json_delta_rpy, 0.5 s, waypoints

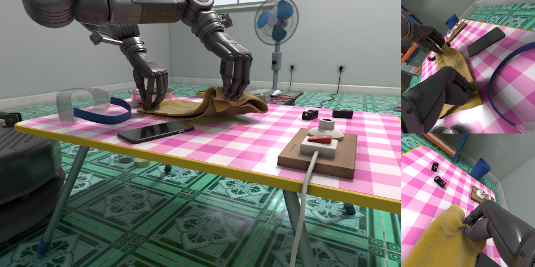R 728 -308 401, 1 0 -100, 55 -83 1, 2, tips 14 34 125, 21 51 126, 3 52 125, -13 47 122, -27 49 109. L 541 -152 358, -1 1 -100, -60 80 1, 0, tips 14 -40 124, 22 -49 125, 2 -50 126, -13 -47 122, -28 -49 109. Camera 479 -911 492, 25 92 -28, 96 -27 -1

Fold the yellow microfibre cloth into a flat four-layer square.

{"right": {"position": {"x": -1.2, "y": 5.1, "z": -11.2}, "rotation": {"roll": 0.1, "pitch": 0.0, "yaw": -0.5}, "grip": 0.00, "thumb": {"thumb_x": 4.9, "thumb_y": 34.7, "thumb_z": -15.9}, "index": {"index_x": -2.0, "index_y": -18.9, "index_z": -8.6}, "middle": {"middle_x": 0.7, "middle_y": -7.7, "middle_z": -3.7}, "ring": {"ring_x": 0.0, "ring_y": -0.2, "ring_z": -0.1}, "little": {"little_x": 0.1, "little_y": 0.0, "little_z": 0.0}}, "left": {"position": {"x": -6.8, "y": 18.7, "z": 17.1}, "thumb": {"thumb_x": 5.0, "thumb_y": -32.0, "thumb_z": -16.1}, "index": {"index_x": -3.6, "index_y": 17.2, "index_z": -8.2}, "middle": {"middle_x": 2.9, "middle_y": 9.5, "middle_z": -5.0}, "ring": {"ring_x": 0.0, "ring_y": -0.4, "ring_z": -0.4}, "little": {"little_x": 0.2, "little_y": -0.3, "little_z": 0.0}}}
